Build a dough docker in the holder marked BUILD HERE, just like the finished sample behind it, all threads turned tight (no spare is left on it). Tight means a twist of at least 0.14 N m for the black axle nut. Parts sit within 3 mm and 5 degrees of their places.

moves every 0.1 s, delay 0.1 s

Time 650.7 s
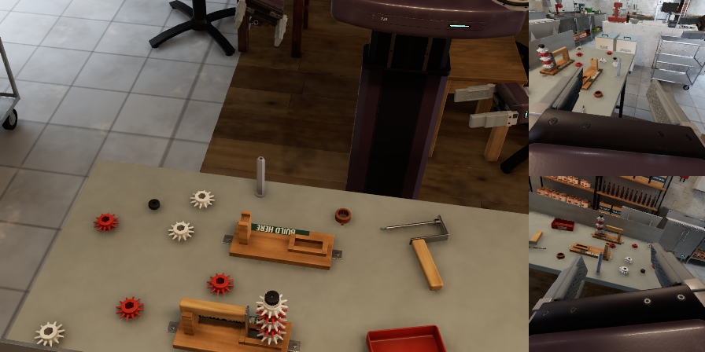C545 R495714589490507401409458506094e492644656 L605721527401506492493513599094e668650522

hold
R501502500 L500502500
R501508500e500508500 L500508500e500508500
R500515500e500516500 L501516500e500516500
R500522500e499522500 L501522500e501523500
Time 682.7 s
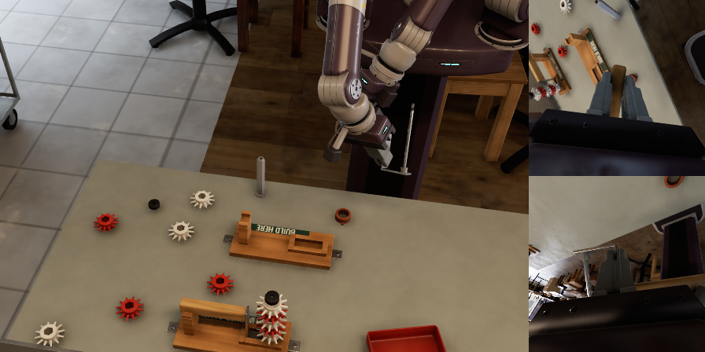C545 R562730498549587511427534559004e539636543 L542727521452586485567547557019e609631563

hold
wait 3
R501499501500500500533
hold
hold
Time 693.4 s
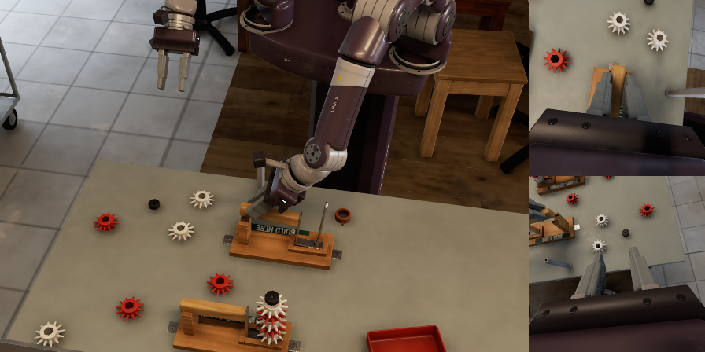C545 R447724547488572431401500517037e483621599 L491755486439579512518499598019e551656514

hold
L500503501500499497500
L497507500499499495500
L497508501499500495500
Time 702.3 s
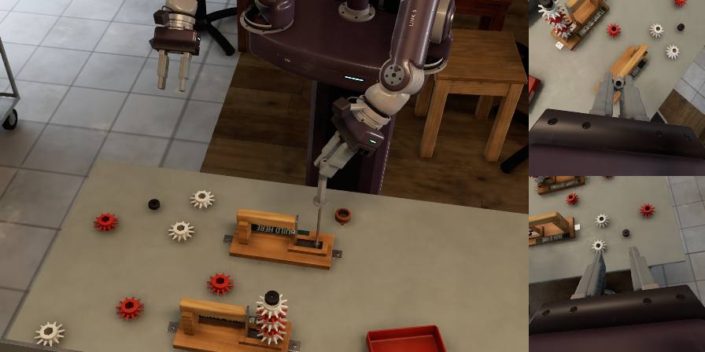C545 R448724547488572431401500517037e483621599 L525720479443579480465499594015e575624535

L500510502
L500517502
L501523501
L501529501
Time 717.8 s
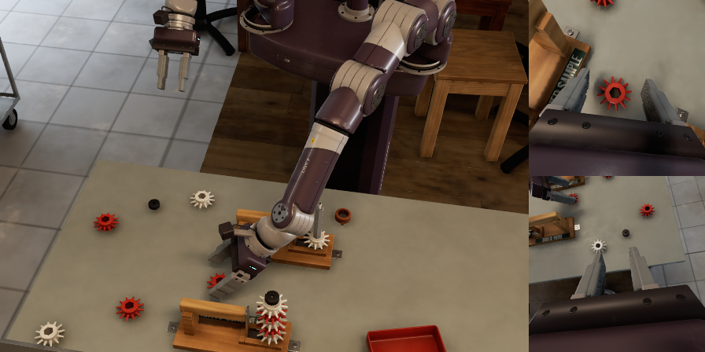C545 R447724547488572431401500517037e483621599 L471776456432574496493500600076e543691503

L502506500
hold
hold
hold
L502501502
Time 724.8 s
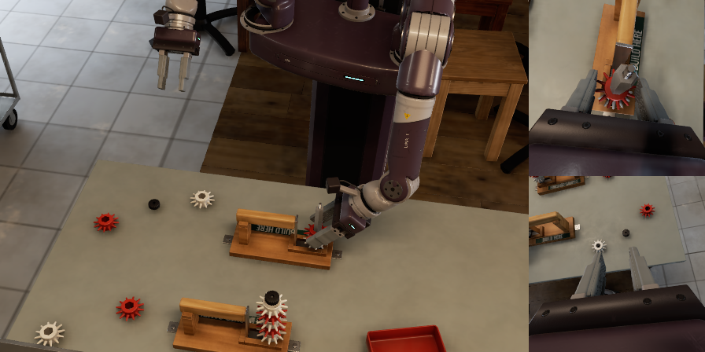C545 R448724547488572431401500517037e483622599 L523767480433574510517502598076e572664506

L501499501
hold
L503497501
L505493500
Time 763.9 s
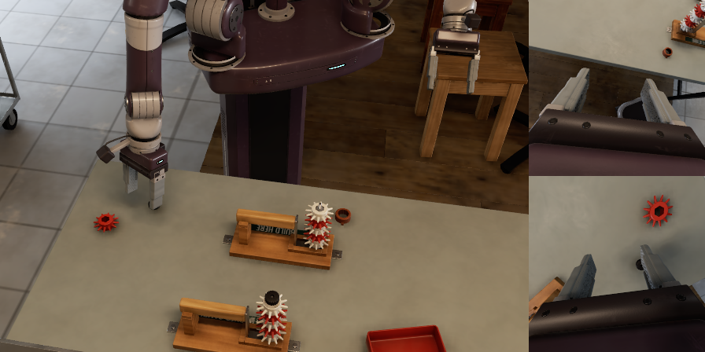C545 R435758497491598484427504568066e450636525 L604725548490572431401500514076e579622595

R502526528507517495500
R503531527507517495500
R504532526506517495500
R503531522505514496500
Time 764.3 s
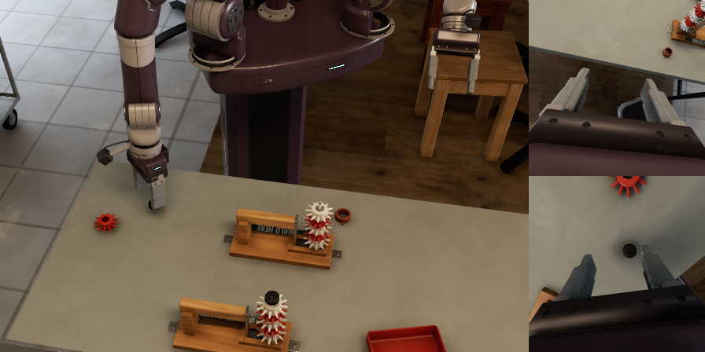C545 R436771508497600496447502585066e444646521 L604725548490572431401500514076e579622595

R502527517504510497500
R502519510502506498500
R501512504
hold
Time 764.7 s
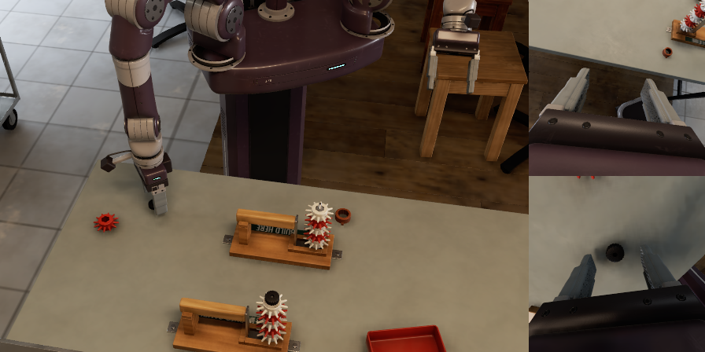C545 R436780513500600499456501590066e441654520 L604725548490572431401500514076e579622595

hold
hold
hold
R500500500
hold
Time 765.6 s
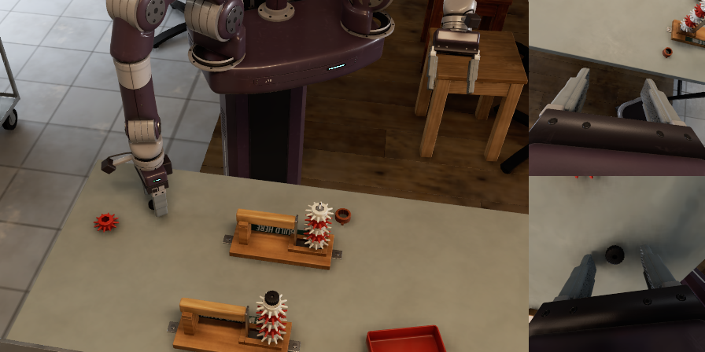C545 R436780513500600499457501590066e441655520 L604725548490572431401500514076e579622595

R498505498
R499504499
R500502500
hold
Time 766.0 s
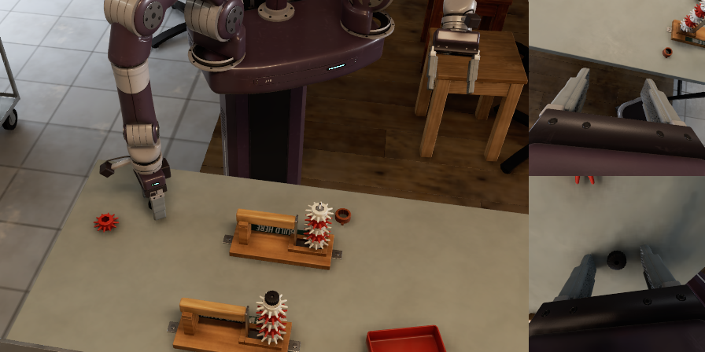C545 R435783512500600500457500590066e440657519 L604725548490572431401500514076e579622595

hold
R500500500
hold
R500499500500500500460
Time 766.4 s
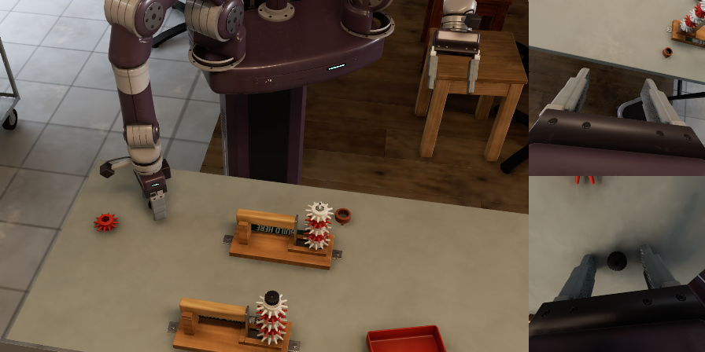C545 R435783512500600499457500590066e440657519 L604725548490572431401500514076e579622595

R500499500500500500460
R500499501500500500460
R500499501500500500474
hold
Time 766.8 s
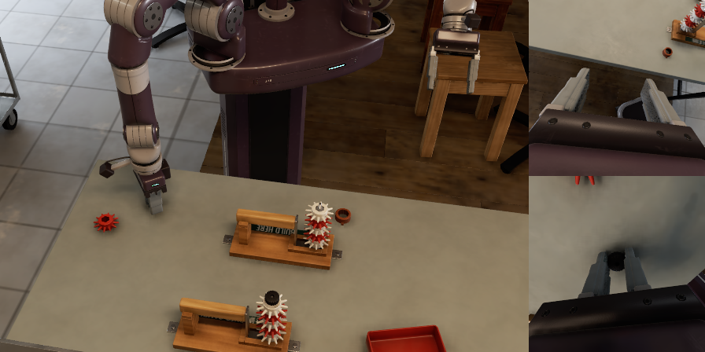C545 R435783512500600500457500590025e440657519 L604725548490572431401500514076e579622595

hold
R501498500
R501495500
R501488499501499501500
R502478496502497501500
R505469491503494501500
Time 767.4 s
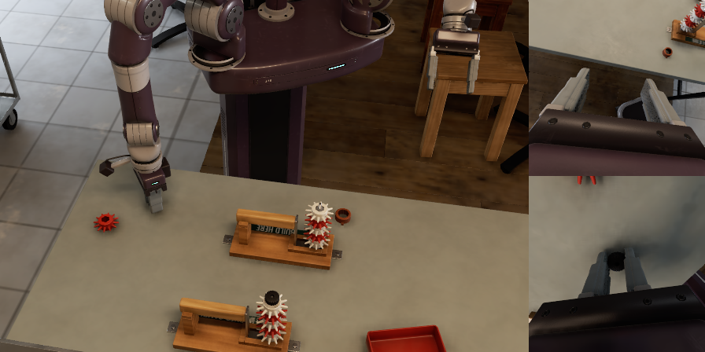C545 R435779511499600500456499590025e441652519 L604725548490572431401500514076e579622595

R508464484505489502500e517468490 Le499500500
R513463480507486503500
R519460477507484503500
R524462475506483502500
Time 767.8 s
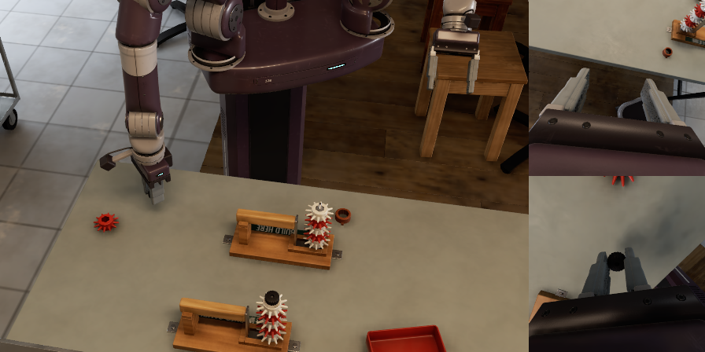C545 R439764504494600507442491581025e452638516 L604725548490572431401500514076e579622595

R530468474506482501500
R536475475506482500500
R541480475505482498500
R545482477503483497500
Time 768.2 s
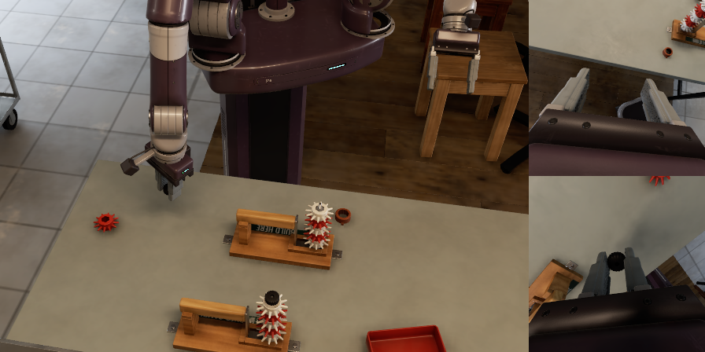C545 R453751493489599513423483562025e466632515 L604725548490572431401500514076e579622595

R547483479502483496500
R549484482501483495500
R551484484500484494500
R552484487500485494500
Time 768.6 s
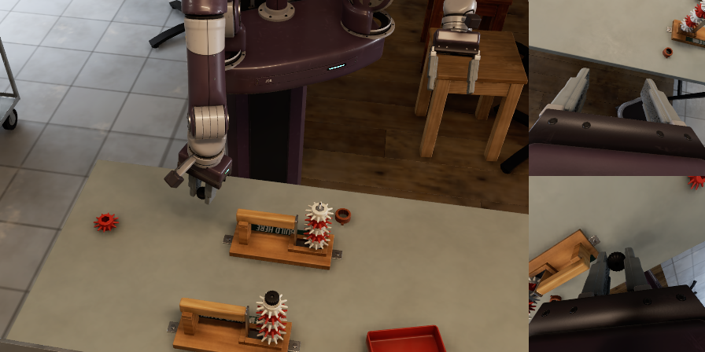C545 R473744484490599513410486540025e477630515 L604725548490572431401500514076e579622595

R553485489499485494500
R553485491499485494500
R552484494498485494500
R552485495497485495500
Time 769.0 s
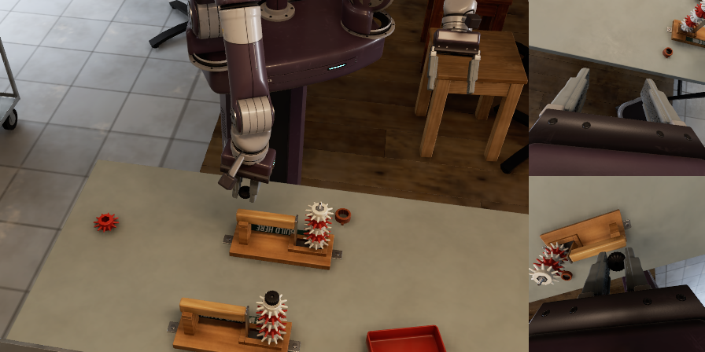C545 R496737480495599510402493519025e487628518 L604725548490572431401500514076e579622595

R552490497496485496500
R551500500496485497500
R549512502496485497500
R541518503496488497500
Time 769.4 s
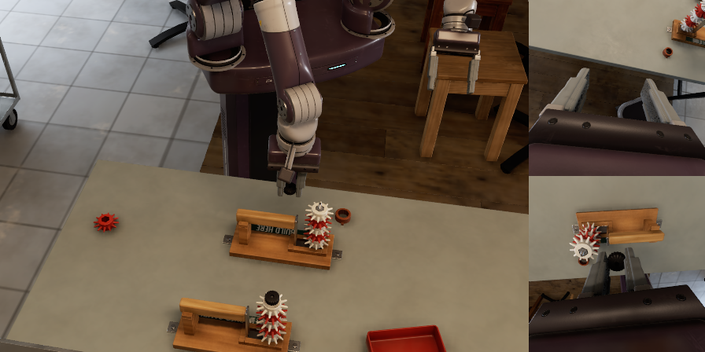C545 R517735479497600504400497498025e498630520 L604725548490572431401500514076e579622595

R529516503497492497500
R516509502498495497500
R506504501
hold
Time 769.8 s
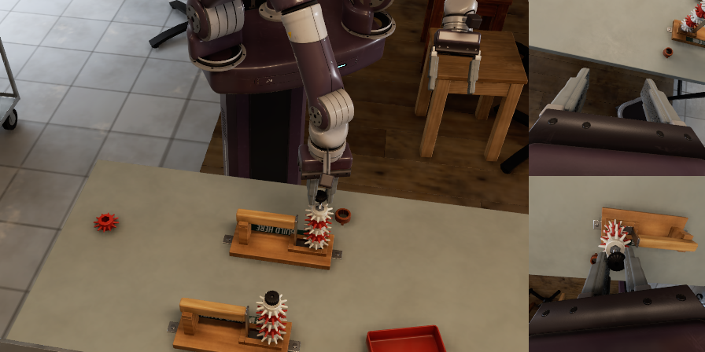C545 R528741480500600500401500487025e503633519 L604725548490572431401500514076e579622595

R499499501
hold
hold
R499501501
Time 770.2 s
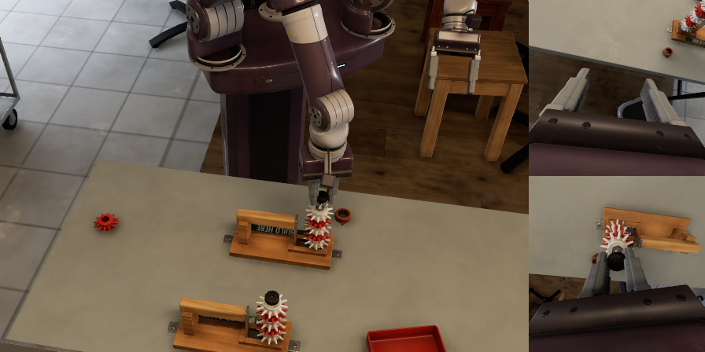C545 R528741480500600500401500486025e503633519 L604725548490572431401500514076e579622595

R499503501
R499504501
R498505501
R498506501500500499500
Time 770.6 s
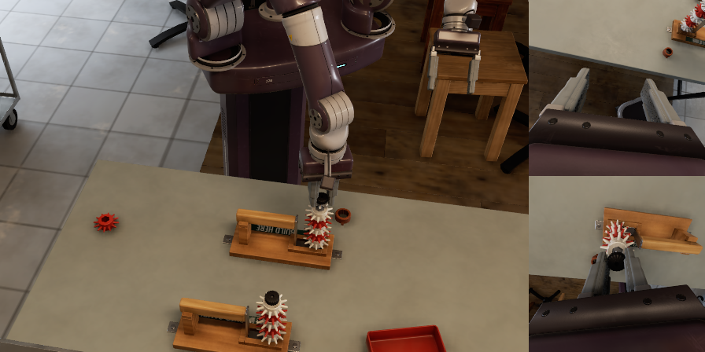C545 R528743480500600500401500486025e503634518 L604725548490572431401500514076e579622595

R499507501
R499507501
R499505501
R499503501
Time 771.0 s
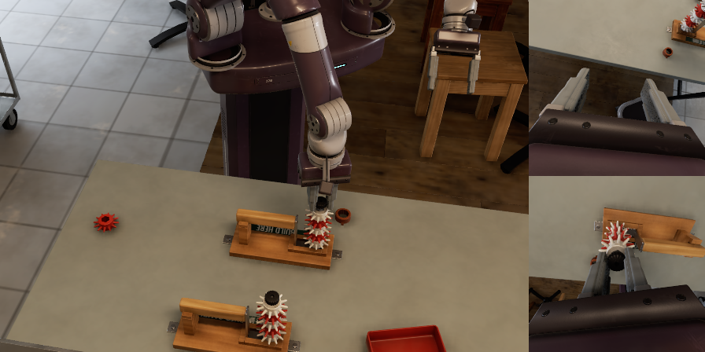C545 R528746480501600500401501487025e503636517 L604725548490572431401500514076e579622595

R499501501499512500500
R499501501500533500500
R499501501500548500500
R499502501500554500500
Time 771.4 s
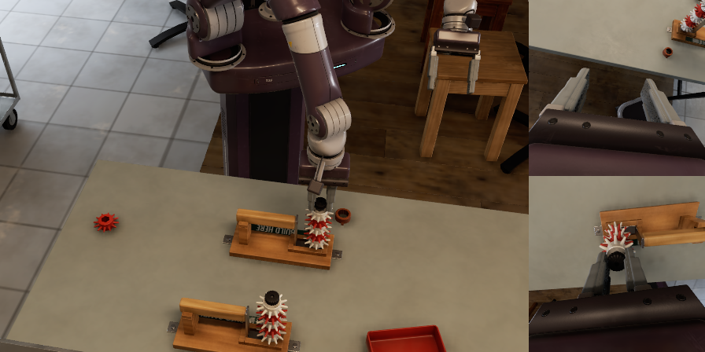C545 R528746480501600500404501527025e503636517 L604725548490572431401500514076e579622595

R500502501500554500500
R500502501500554500500
R500502500500554500500
R499502500500554500500
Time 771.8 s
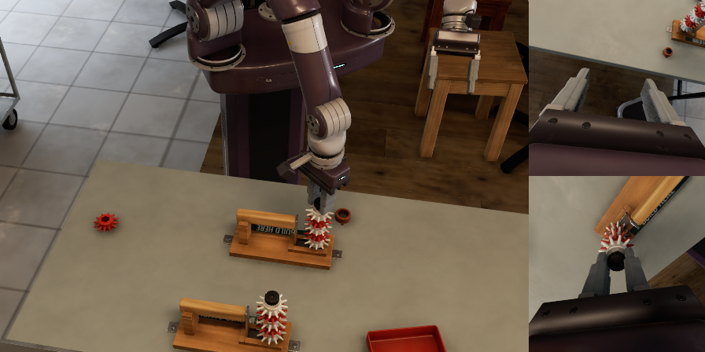C545 R528746480501600499452501588025e503636517 L604725548490572431401500514076e579622595

R499502500500555500500
R500502500500554500500
R500502500500555500500
R500502501500555500500
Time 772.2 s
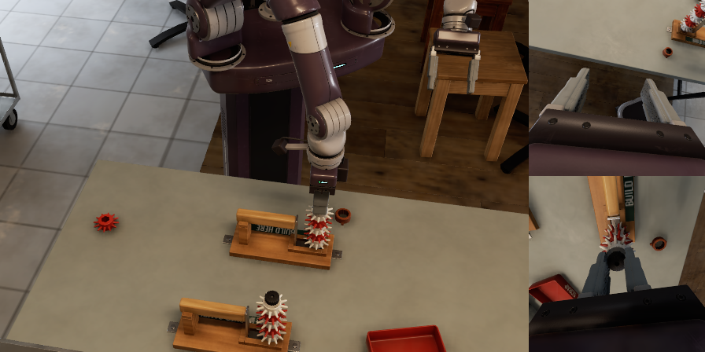C545 R528746480501600500530500595025e503636517 L604725548490572431401500514076e579622595

R499502501500554500500
R499502500500553500500
R499502500500555500500
R500502500500555500500
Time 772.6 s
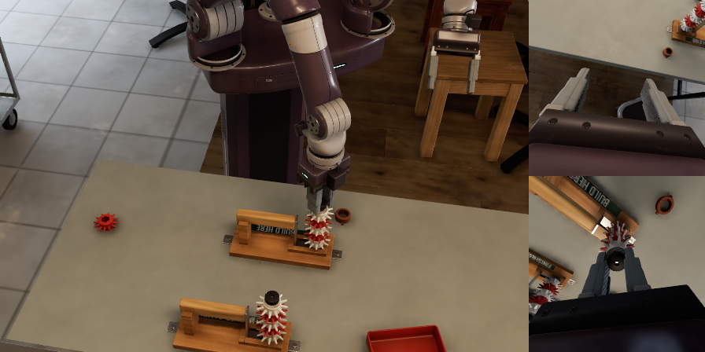C545 R528746480501600500589499546025e503636517 L604725548490572431401500514076e579622595

R500502500500554500500
R499502500500555500500
R499502501500555500500
R499502501500554500500
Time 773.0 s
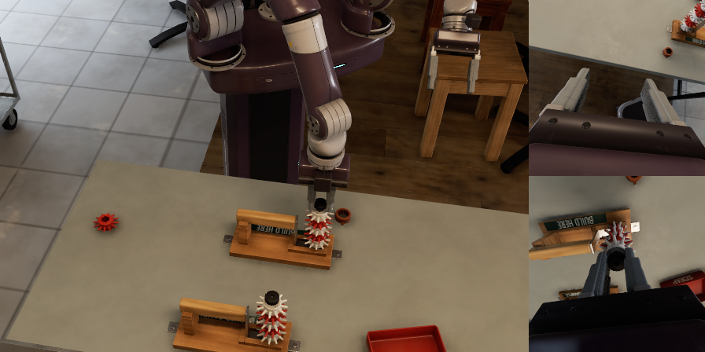C545 R528746480501600500595499468025e503636517 L604725548490572431401500514076e579622595

R499502501500555500500
R499502501500554500500
R499502501500554500500
R499502501500555500500
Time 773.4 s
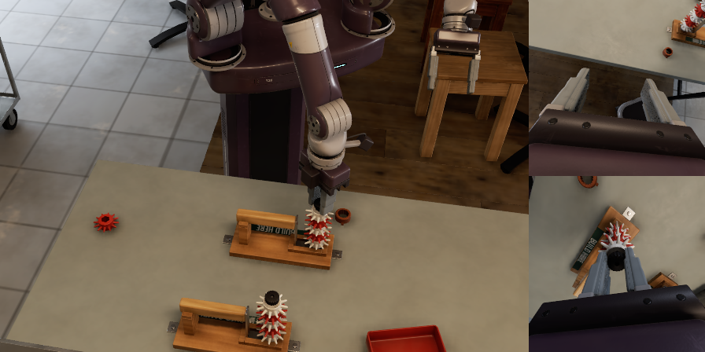C545 R528746480501600500544499410025e503637517 L604725548490572431401500514076e579622595

R499502501500555500500
R499502501500554500500
R499502501500554500500
R499502501500555500500
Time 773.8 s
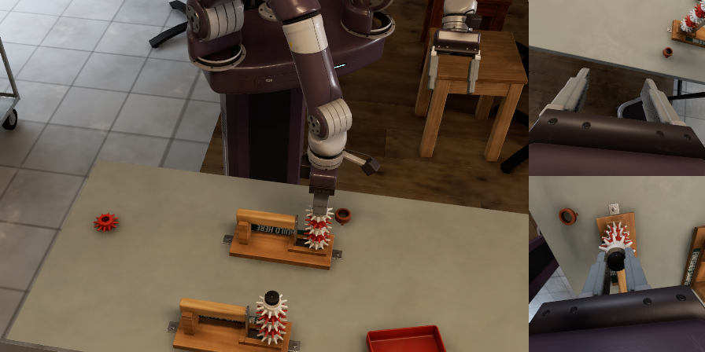C545 R528746480501600500466500406025e503637517 L604725548490572431401500514076e579622595

R499502501500543500500
R499502501500522500500
hold
hold
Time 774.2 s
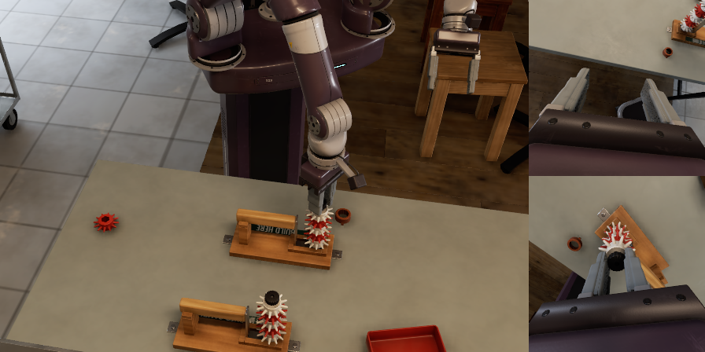C545 R528746480501600499433500426025e503637517 L604725548490572431401500514076e579622595

R499502501500500500510
hold
hold
hold
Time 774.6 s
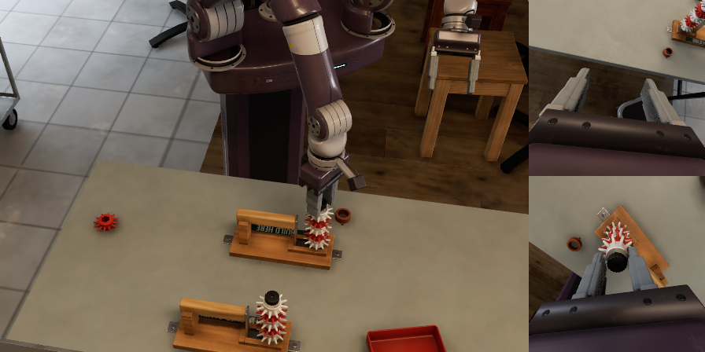C545 R528747480500600500433500426035e504637517 L604725548490572431401500514076e579622595

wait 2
R498499501500497500500
R498499501500478500500
R499499501500456499500
R500499501500446499500
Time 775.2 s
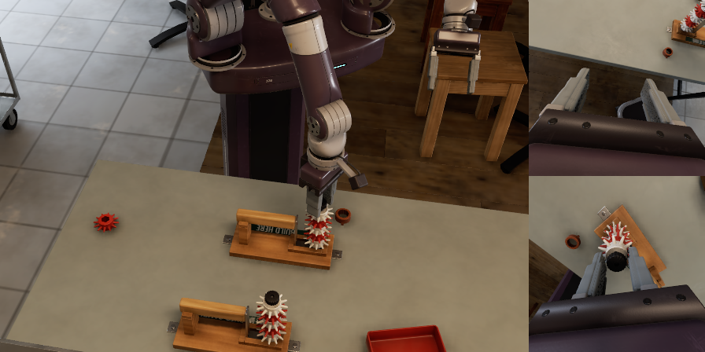C545 R528747480500600500451500413035e503637517 L604725548490572431401500514076e579622595

R499499501500444500500
R499499501500445500500
R499499501500445500500
R499499501500445500500
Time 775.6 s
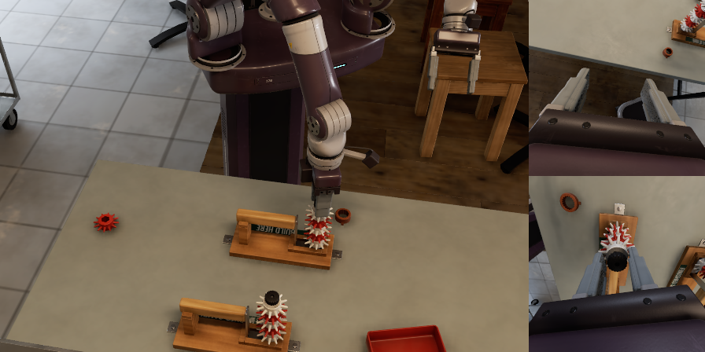C545 R528746480501600499531499405035e503637518 L604725548490572431401500514076e579622595

R499499501501444500500
R499499501501444500500
R499499500500444499500
R499499500500444499500
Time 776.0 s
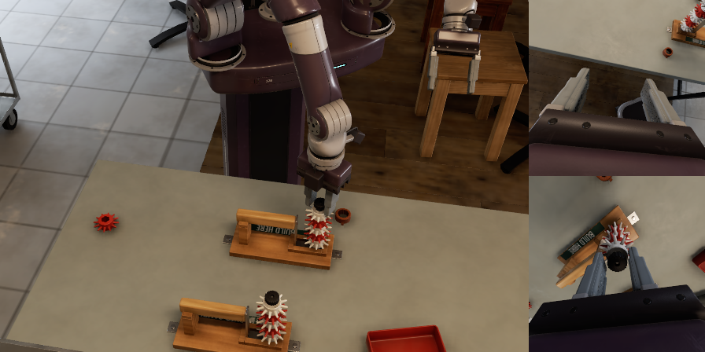C545 R528746480501600500591499459035e503637517 L604725548490572431401500514076e579622595

R499499501500445500500
R499499501500444500500
R499499501500444500500
R499499501500444500500
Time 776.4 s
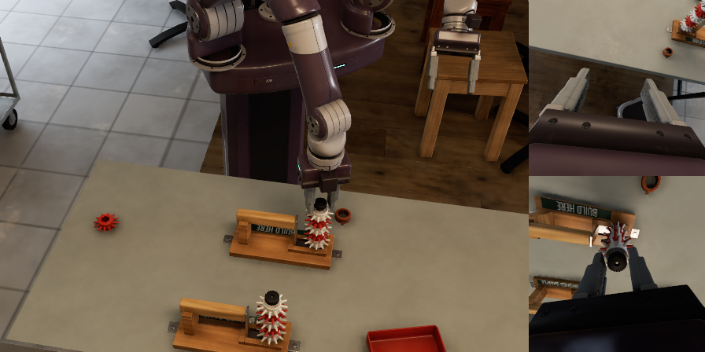C545 R528746480501600500592499539035e503637518 L604725548490572431401500514076e579622595

R499499501500445500500
R499499500500444500500
R499499500500444500500
R499499501500444499500
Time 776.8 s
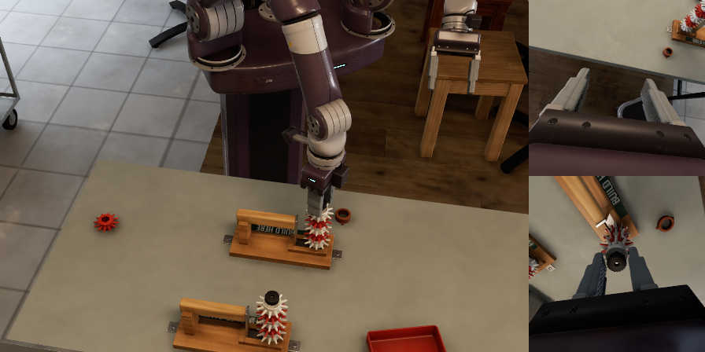C545 R528746480500600500534500594035e503637518 L604725548490572431401500514076e579622595

R499499501500444499500
R499499501500444500500
R499499501500444500500
R500499501500445500500
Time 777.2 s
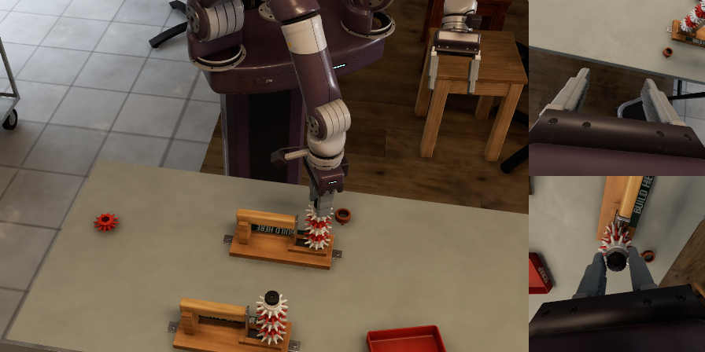C545 R528746480501600500453500588035e503637518 L604725548490572431401500514076e579622595

R499499500500445499500
R499499500500444499500
R499499501500444499500
R499499501499444500500
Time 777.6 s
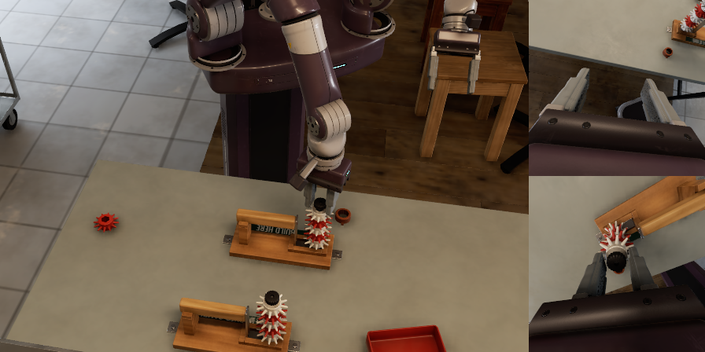C545 R528746480501600500403501526035e503637518 L604725548490572431401500514076e579622595

R499499501499448500500
R499499501500467500500
hold
hold
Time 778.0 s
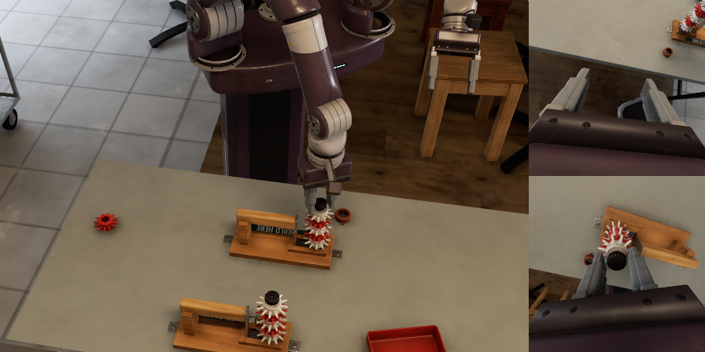C545 R528746480500600500406500467035e503637518 L604725548490572431401500514076e579622595

hold
R499499501500500499465
hold
R499499501500500500500
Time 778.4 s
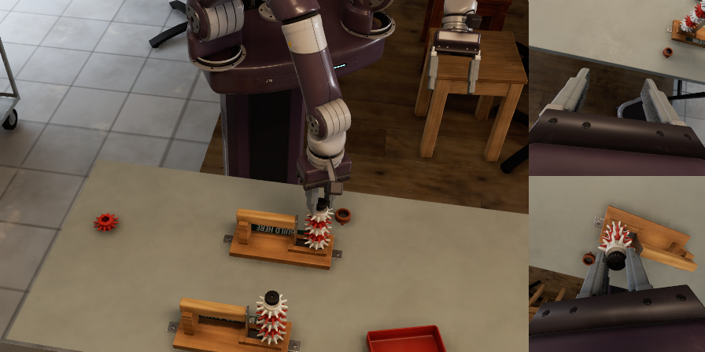C545 R528746480501600500406501467025e503637518 L604725548490572431401500514076e579622595

hold
R499499500500513500500
R499499500500535500500
R499499501500550500500
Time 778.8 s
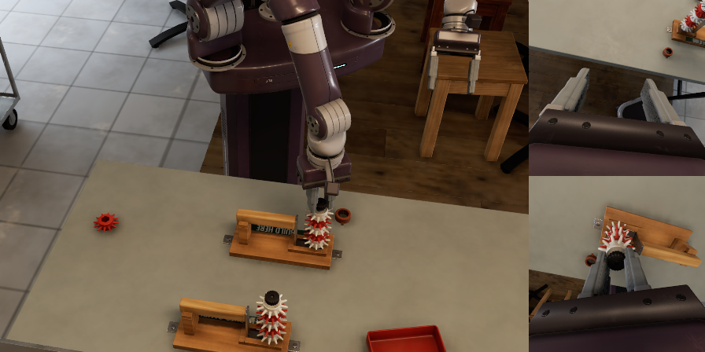C545 R528746480501600500401501489025e503637518 L604725548490572431401500514076e579622595

R499499501500555501500
R499499501500555501500
R499499501500556500500
R499499501500557500500
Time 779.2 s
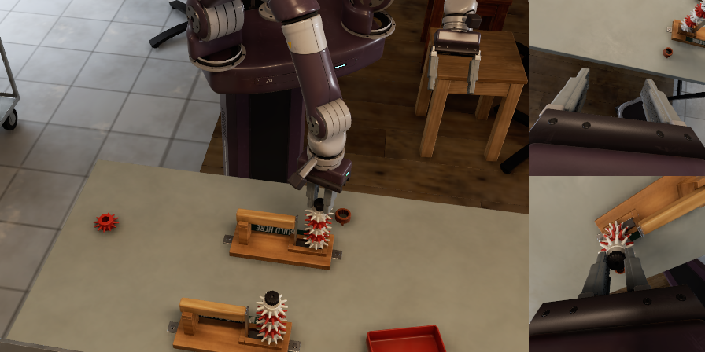C545 R528746480501600500425501566025e503637518 L604725548490572431401500514076e579622595

R499499501500555501500
R499499501500556501500
R499499501500556500500
R499499501500556500500
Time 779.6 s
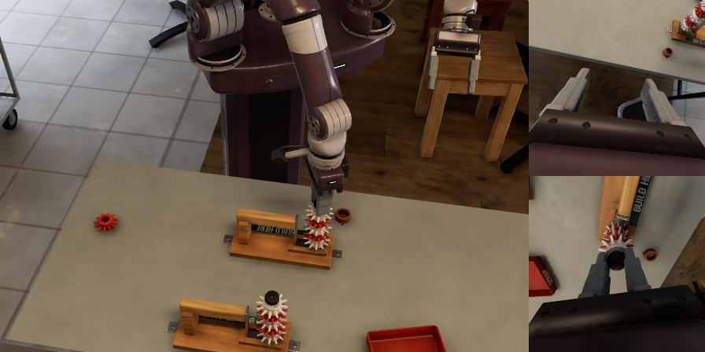C545 R528746480501600499498501600025e503637518 L604725548490572431401500514076e579622595

R498499501500556500500
R499499502500556500500
R499499502501556500500
R499499501501556500500
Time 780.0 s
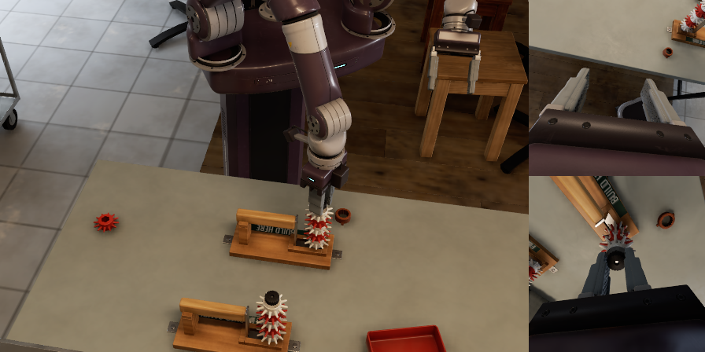C545 R528746480501600499565500576025e503637518 L604725548490572431401500514076e579622595

R499499501500556500500
R499499501500556500500
R499499501500557500500
R499499501500556500500
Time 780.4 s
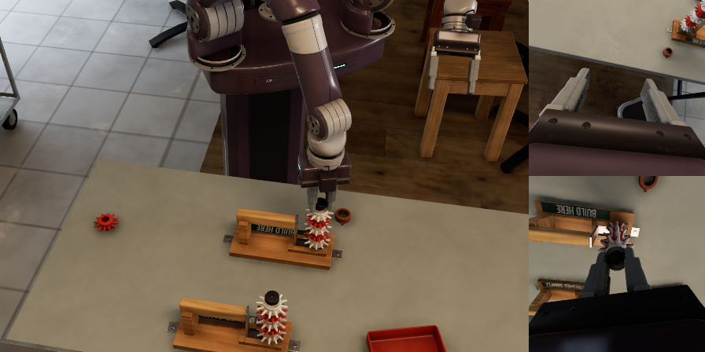C545 R528746480501600500600499492025e503637518 L604725548490572431401500514076e579622595

R499499501500555500500
R499499501500556500500
R499499501500557500500
R499499501500556500500
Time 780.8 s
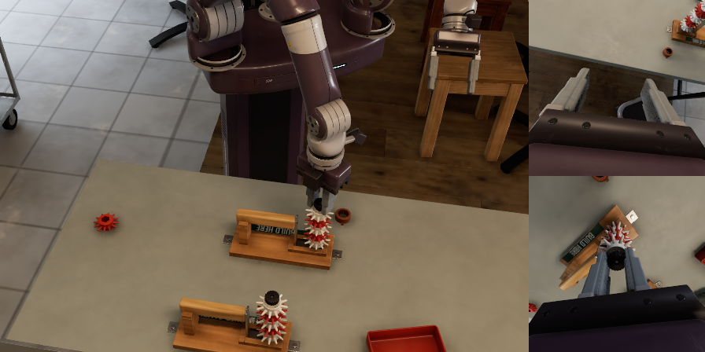C545 R528746480501600500561499421025e503637518 L604725548490572431401500514076e579622595

R499499501500556500500
R500499501500556501500
R500499501500556501500
R499499501500556500500
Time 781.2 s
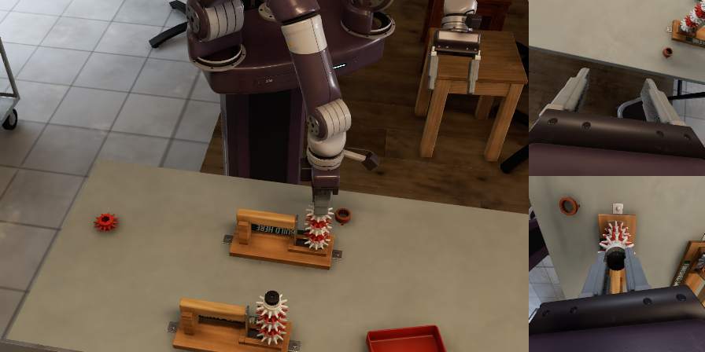C545 R528746480500600500483500401025e503637518 L604725548490572431401500514076e579622595

R499500501500556500500
R499500501500544500500
R499499501500521500500
R499499501500506500500
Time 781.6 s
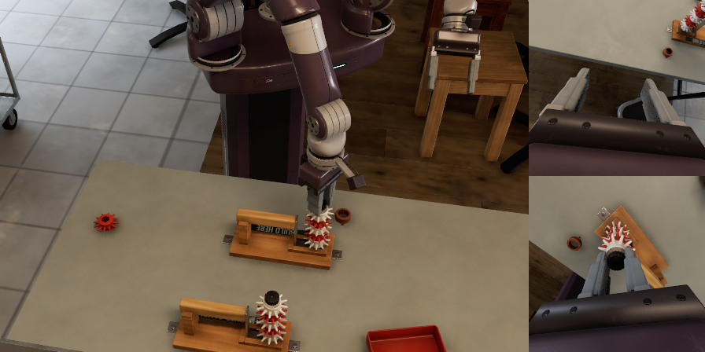C545 R528746480501600500431500428025e503637518 L604725548490572431401500514076e579622595

hold
hold
R499499501500500500510
hold
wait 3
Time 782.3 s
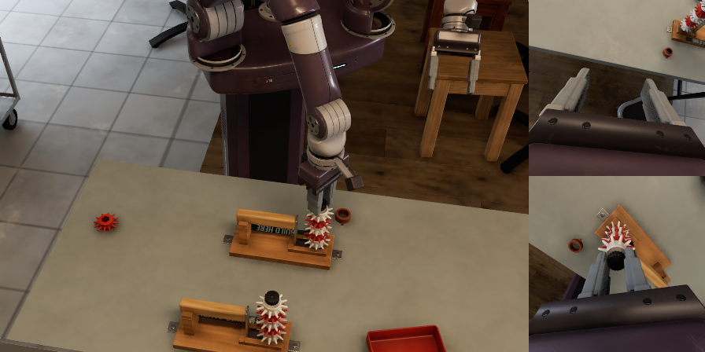C545 R528746480501600500430500429025e503637518 L604725548490572431401500514076e579622595

hold
hold
hold
R500500501500487500500
R500500501500465500500
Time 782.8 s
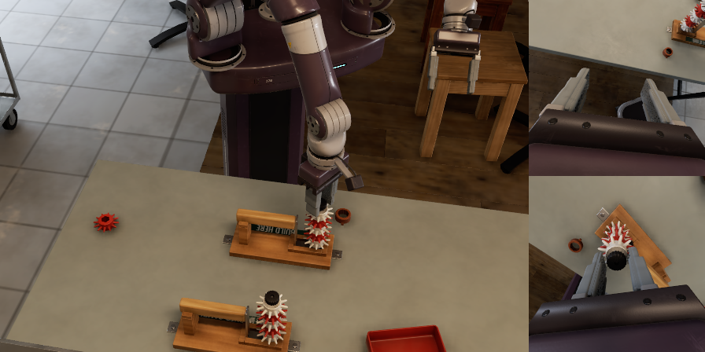C545 R528746480501600500435500424035e503637518 L604725548490572431401500514076e579622595

R499499501500450500500
R499499500500445499500
R499499500500444499500
R499499501500444500500
